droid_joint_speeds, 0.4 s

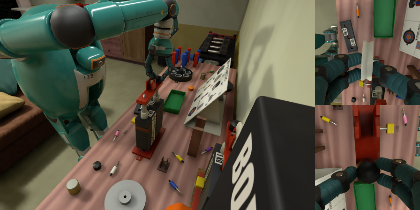R joints 110 32 -75 79 103 -98 -110, 462 -1 316, -2 -9 -100, -100 -1 2, 23, tips 0 -21 146, 12 19 146, -12 19 145. L joints 139 71 -110 102 -52 87 48, 413 214 412, -3 0 -100, 100 -1 -3, 9, tips 0 12 145, 12 -13 146, -12 -13 146. Torso joints 479. Base. Camera 675 -569 623, -28 75 -60, 93 37 4

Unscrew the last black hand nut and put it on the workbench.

[-0.08, -0.06, 0.12, -0.01, -0.13, -0.12, -2.07, 0.94, 0.000, 0.000, 0.000, 0.000, 0.000, 0.000, 0.000, 0.000, 0.000, -0.02, -0.01, -0.01, -0.01, 0.00, -0.01, -0.01, 1.00, 0.000, 0.000, 0.000, 0.000, 0.000, 0.000, 0.000, 0.000, 0.000, 0.003, 0.000, 0.000, 0.000]
